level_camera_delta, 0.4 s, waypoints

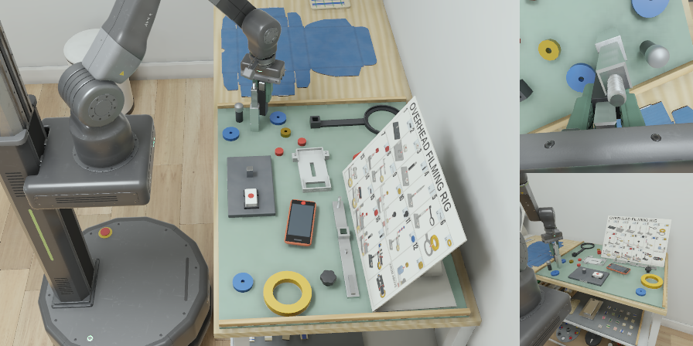R 0 1184 1330, 0 100 0, -94 0 33, 23. Base. Camera 1285, -1 75 66, 100 1 0

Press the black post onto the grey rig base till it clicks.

R517464414500481500477 B500500500
